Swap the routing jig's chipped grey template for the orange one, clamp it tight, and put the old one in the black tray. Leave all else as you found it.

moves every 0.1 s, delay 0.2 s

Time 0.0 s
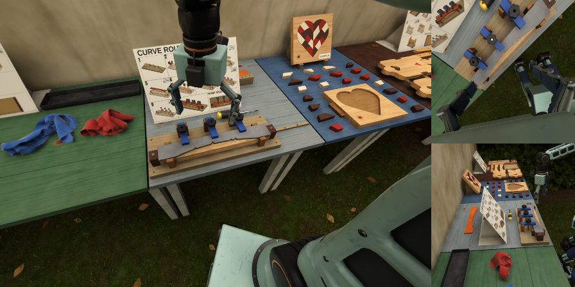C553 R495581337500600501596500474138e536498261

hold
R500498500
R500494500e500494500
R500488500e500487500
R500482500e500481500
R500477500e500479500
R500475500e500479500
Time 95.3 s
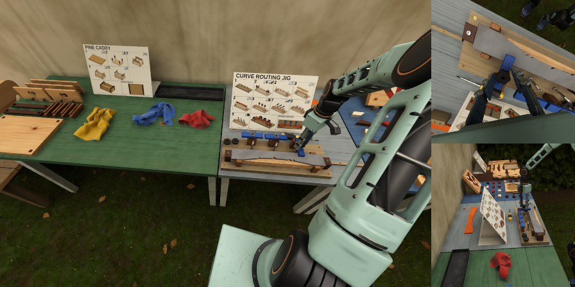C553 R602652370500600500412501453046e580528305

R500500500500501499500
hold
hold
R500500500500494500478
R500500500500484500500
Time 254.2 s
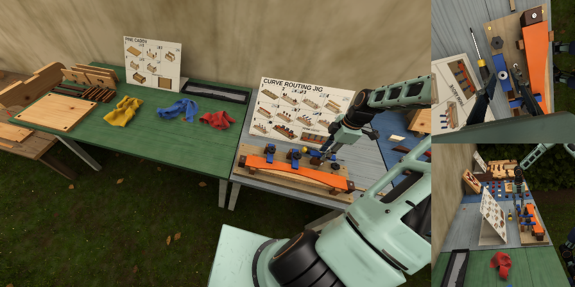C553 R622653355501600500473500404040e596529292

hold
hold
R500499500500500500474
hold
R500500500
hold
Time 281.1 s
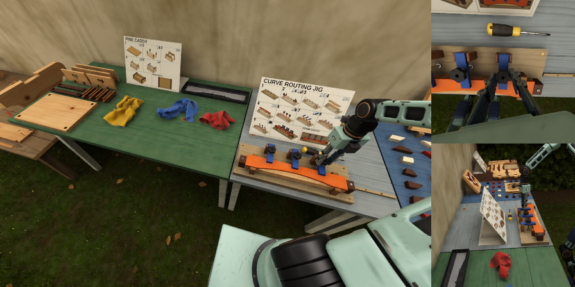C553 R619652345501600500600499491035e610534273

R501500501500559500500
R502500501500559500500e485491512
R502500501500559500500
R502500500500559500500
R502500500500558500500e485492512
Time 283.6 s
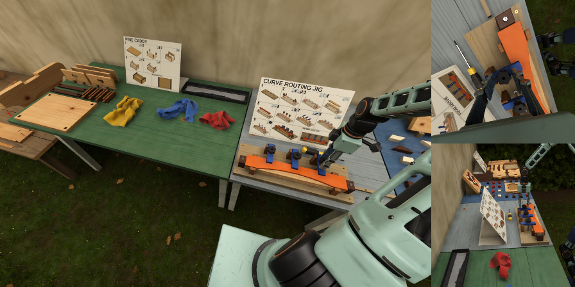C553 R619652345501600500477500403046e596524284

R499500500500442500500e517510487
R500500500500441500500
R501500500500442500500
R500501500500442500500e516512488
R499500500500441500500
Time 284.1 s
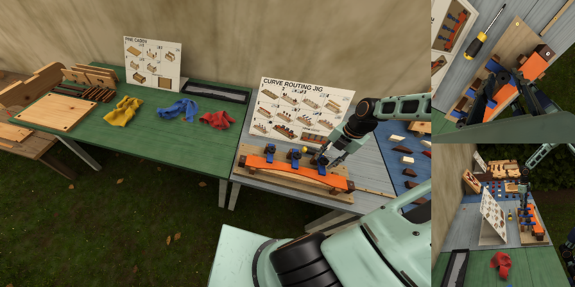C553 R619652345501600500577499436046e604529277

R500500500500442500500
R500500500499442500500e516515489
R500500500500442500500
R500501500500442500500
R500501500500442500500e514516490
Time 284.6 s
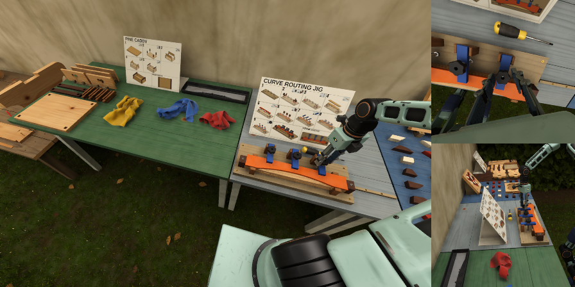C553 R619652345501600500591499542046e613537271

R500500500500441500500
R500500499500442500500e512517491
R499500500500441500500
R500500500500442500500e510516493
R500500500500442500500
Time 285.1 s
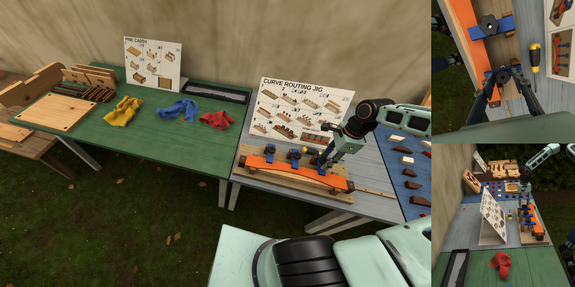C553 R619652345501600500514500599046e619544267

R500501500500442500500e509516494
R500501500500445500500
R500500500500466500500
hold
hold
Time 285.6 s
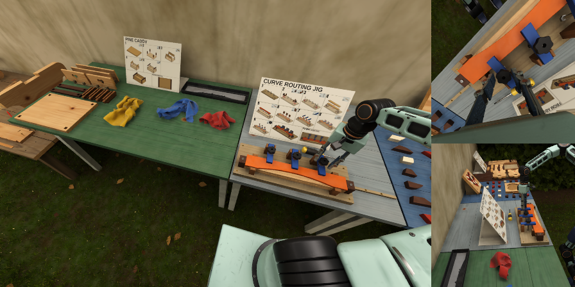C553 R619653345501600500421501561046e623553263

R500501500500500500500
hold
R500500500500501500474
R500500500500506500500
R500500500500515500500e499499500
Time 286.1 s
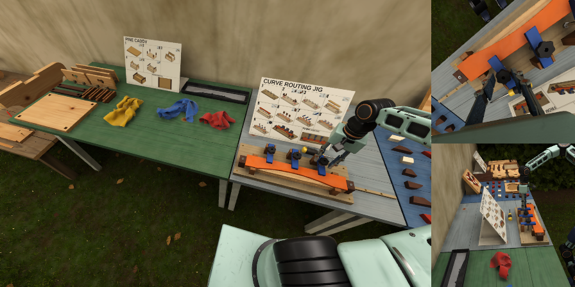C553 R619653345501600500419501559044e624553263

R501500500500533500500
R501500500500550500500e493487504
R501500500500558500500
R501500500500559500500e491484507
R500500500500559500500
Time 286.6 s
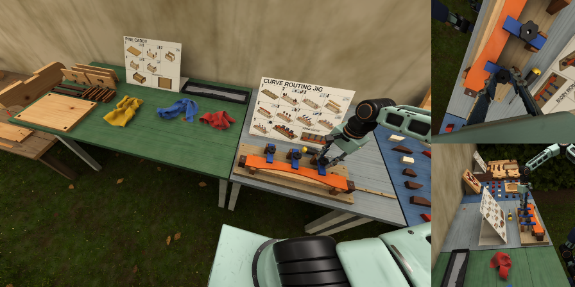C553 R619652345501600500465500594035e622549264

R500500500500559500500e490485508
R501500500500559500500
R501500501500559500500e488485510
R501500501500559500500
R501500501500559500500e487486511
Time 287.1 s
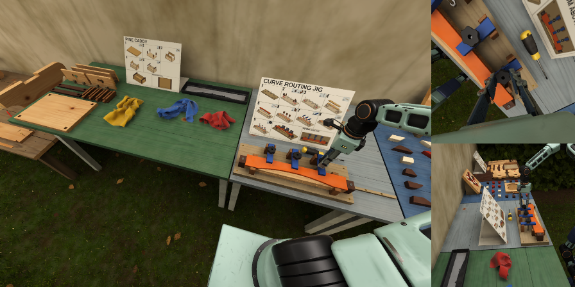C553 R619653345501600500577499564035e615539269

R501500501499558500500
R501500501500558500500
R501500501500559500500e486488511
R501500501500559500500
R501500501500558500500
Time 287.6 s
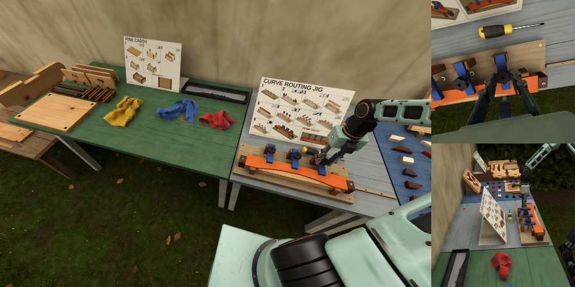C553 R619652345501600500591499459035e607531276

R502500501500558500500e485490512
R502500501500559500500
R502500501500559500500
R502500500500559500500e485492511
R502500500500558499500
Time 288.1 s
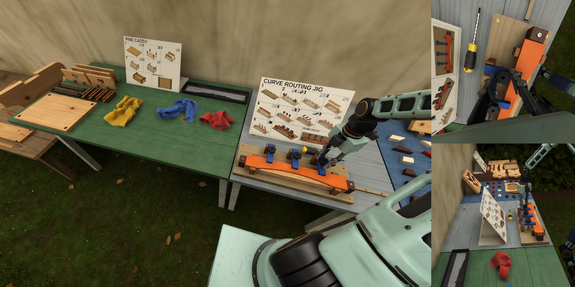C553 R619652345500600500503500400035e598526283

R502500500500559499500
R502500500500559499500e485494512
R502500500500559499500
R502500500500554499500
R502500500500533499500
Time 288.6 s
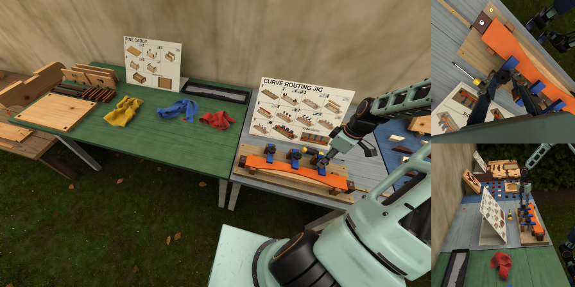C553 R619652346500600500417501444035e592523287

R502500500500512499500
hold
hold
R500500500500500500500
hold
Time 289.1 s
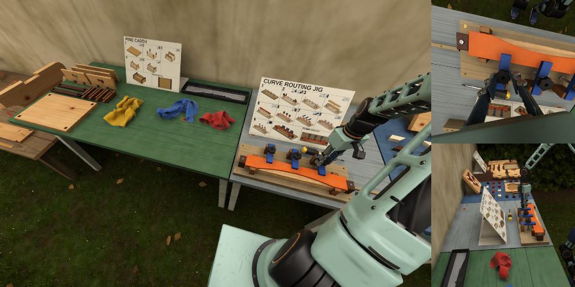C553 R619652346501600501402501482035e587522291

hold
hold
R501500500500493500511
R501500500500484500500
R501500500500466500500
R500500500500450499500
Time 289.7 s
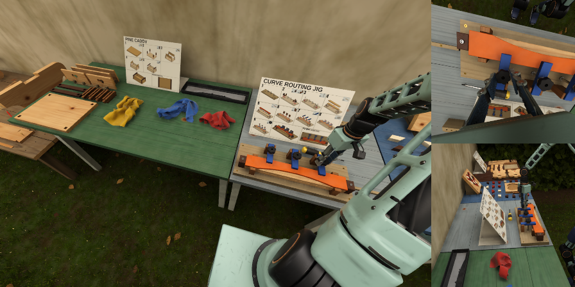C553 R619652346501600501403501476041e588522290

R500500500500443499500e516505488
R500501499499442500500
R500501499499441500500
R500500501500441500500e517508487
R500500500500442501500
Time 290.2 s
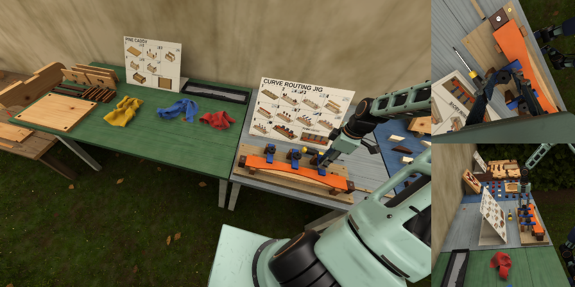C553 R619653345501600500455500411046e594524286

R501500500500442501500
R499500500500442500500e516510487
R499500500500442500500
R500501499500441500500
R501500500500441500500e516513488
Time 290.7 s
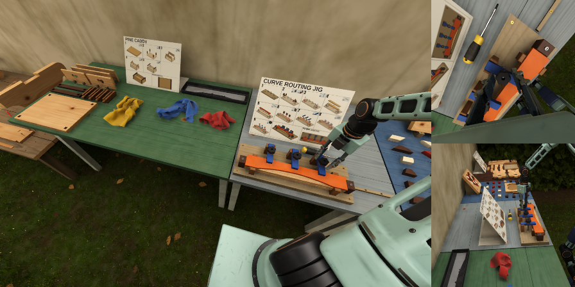C553 R619652345501600500561499421046e603528279

R500500500500441500500
R500500500500443500500
R499501500500442500500e515515489
R500500500500441500500
R500500500500442500500e514517490
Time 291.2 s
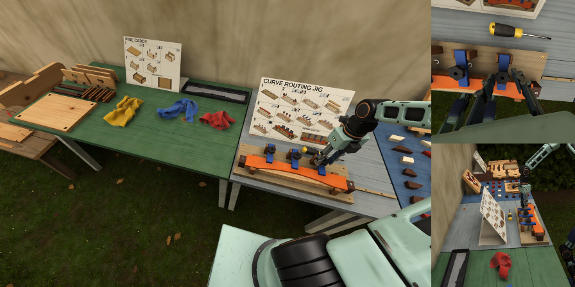C553 R619653345501600500598499520046e611535273

R500500500500442500500
R500501500500442500500
R500501500500442500500e511517493
R499500501500442500500
R500500500500442500500e510516493
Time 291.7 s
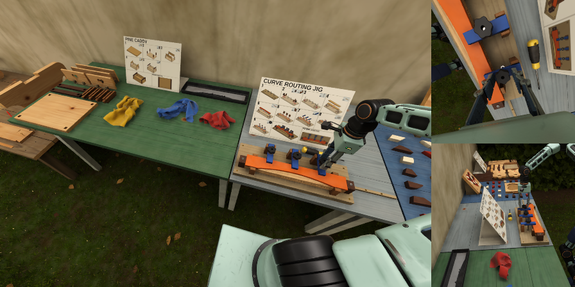C553 R619653345501600500524500597046e618544267

R500500500500442499500
R500501500500445499500e508515494
R500500500500466500500
hold
R500500500500499500500
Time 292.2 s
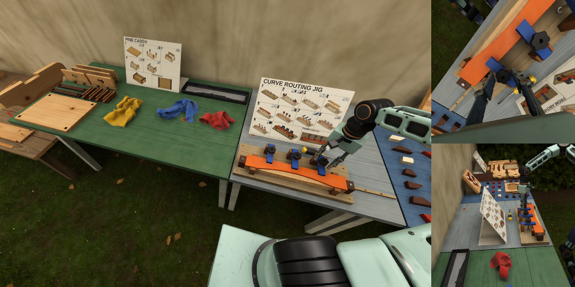C553 R619653345501600500421501561046e624553263

hold
R500500500500501500474
R500500500500506500500
R500500500500514500500
R500500500500531500500
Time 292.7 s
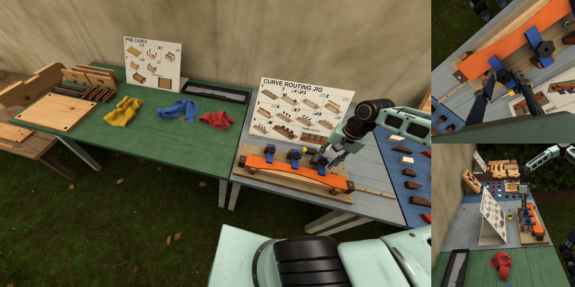C553 R619653345501600500421501561040e624553263

R500500500500546500500e494489504
R500500500500553500500
R500500500500555500500e492486506
R500500500500554500500
R500500500500554500500
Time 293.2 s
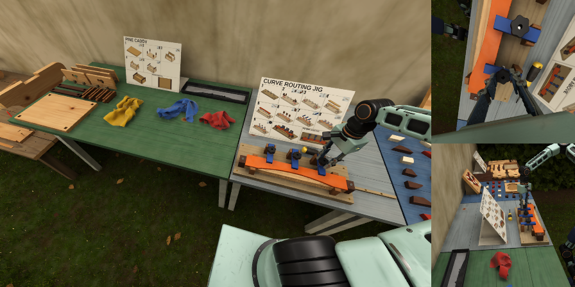C553 R619653345501600500492500600034e620547266

R500500501500554500500e490486507
R500500501500554500500
R500500501500555500500
R500501501500555500500e489487509
R501501501500554500500
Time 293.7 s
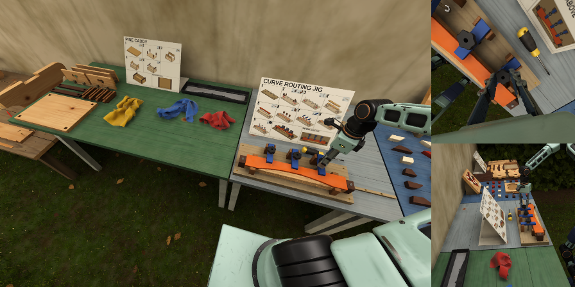C553 R619653345501600500582499558034e614538271

R501501501500554500500
R501501501500555500500e488489509
R501501502500555500500
R501501501500555500500
R502501501500555500500e486490510
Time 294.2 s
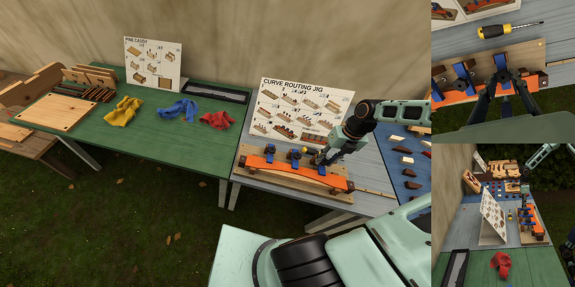C553 R619653345501600499595499468034e609533275

R502501501500554500500
R502500501500554500500
R502500501500555500500e486491511
R502500501500555499500
R502500501500555499500e486493511
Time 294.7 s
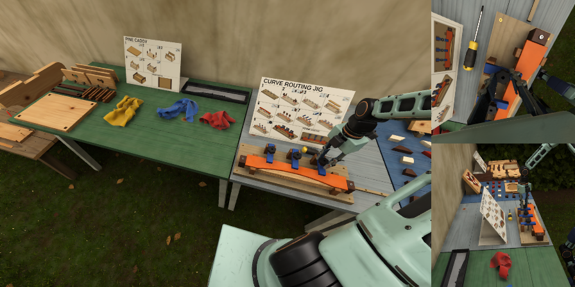C553 R619652345500600500521499402034e601527281

R502500500500551499500
R502500500500532499500
hold
hold
hold
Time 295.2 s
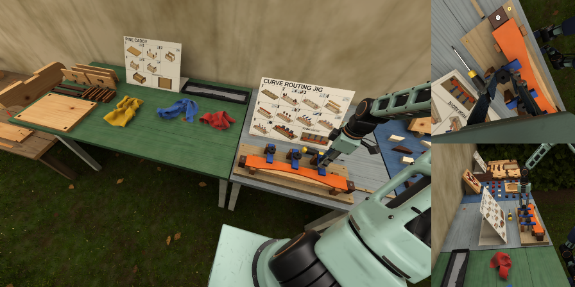C553 R618653345501600500445501417034e594523286

R502500500500511500500
R502500500500519500500
R502500500500518499500
R502500500499514499500
hold
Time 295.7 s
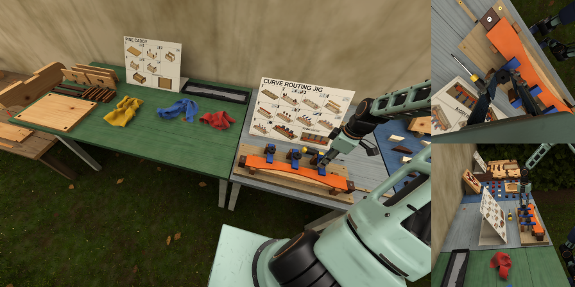C553 R619653346501600501432501427034e593523287

R502500500500504500500
R502500500500502500500
hold
R502500500500503500500
R502500500500511500500
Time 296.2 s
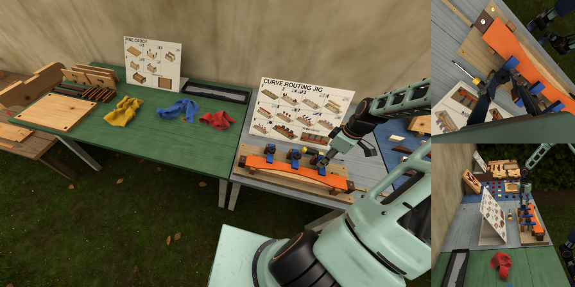C553 R619653346501600500426501433034e591523288

R502500500500520500500
R502500500500524500500e496499504
R502500500500524500500
R502500500500520500500
R502500500499515500500
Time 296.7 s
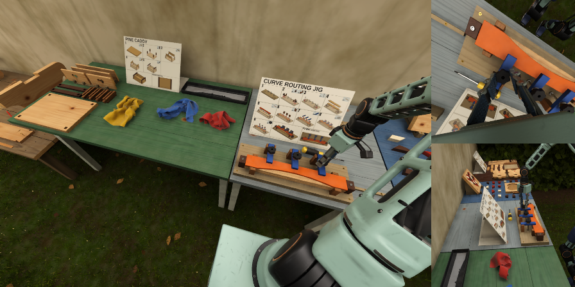C553 R618653346501600501409501459034e589522290

R502500500499510500500
hold
hold
R502500500500503500511
hold
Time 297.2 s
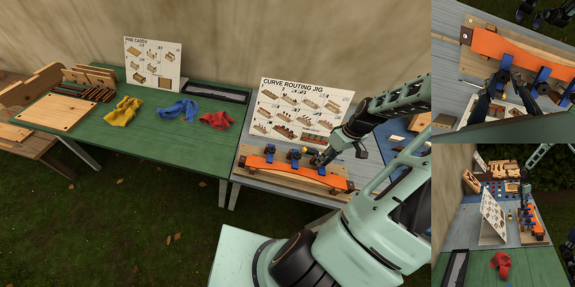C553 R619653346501600500405501470034e588522291

hold
hold
hold
hold
R500488500500500500540
R500475499500500500540
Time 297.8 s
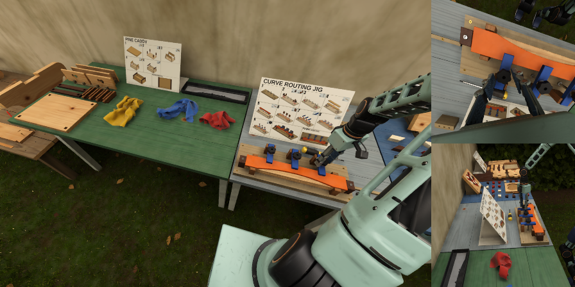C553 R619653346501600500404501472046e588522291

R499461498500499500540e488483482
R499453496500497500538e486480478
R500451487500490500500e483478473
R499456476500482500500
R499470462499473501500
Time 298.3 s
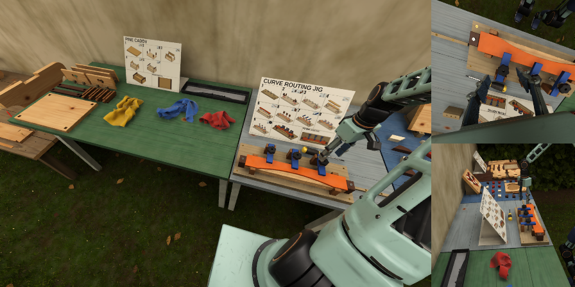C553 R619634344501600501405502468085e581512280

R498484453499467501500
R499494452499466501500
R499499456499469500500
R499501468499476500500
R499500480499485501500
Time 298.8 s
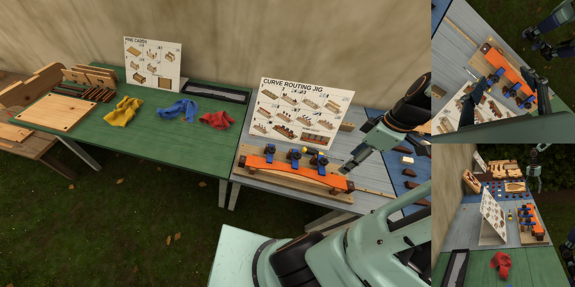C553 R618622324501600501431501428090e573504267

R499500490499493501500
hold
hold
R500501501500500500500
hold
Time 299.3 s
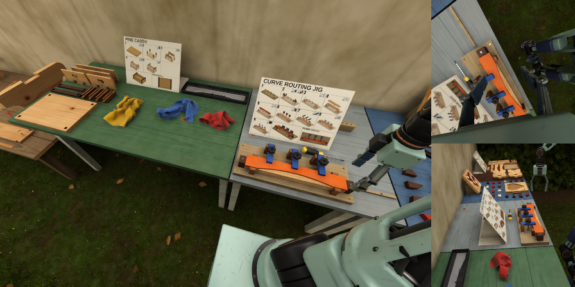C553 R618623314501600500452500412090e569502262

R500500500
hold
hold
hold
hold
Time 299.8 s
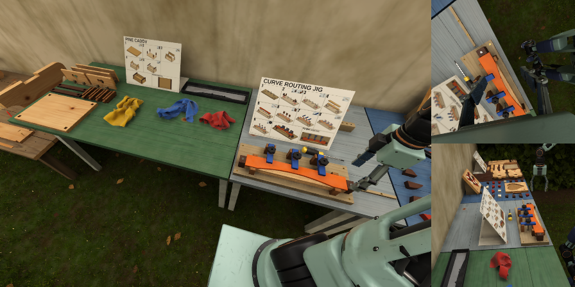C553 R618623314501600500452500412090e569502262

hold
hold
hold
hold
hold
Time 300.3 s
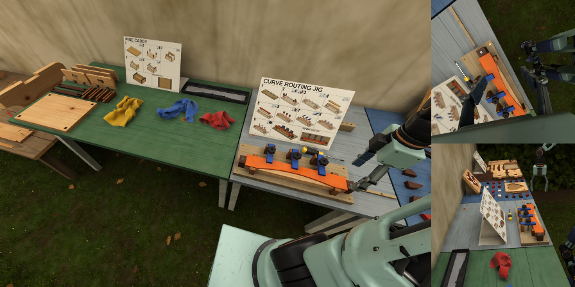C553 R618623314501600500452500412090e569502262

done
